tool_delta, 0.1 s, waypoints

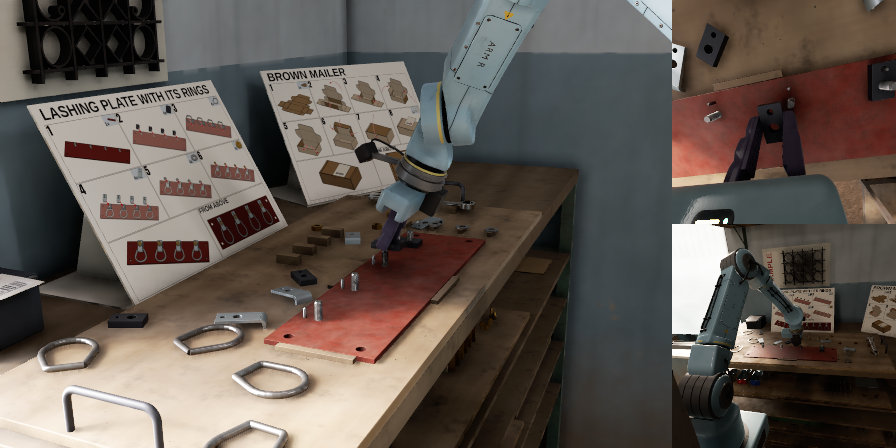R 75 299 1026, -37 91 18, 42 -1 91, 24. Base. Camera 1187, 0 26 96, 100 2 0

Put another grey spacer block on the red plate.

R511516509500500500476 B500500500
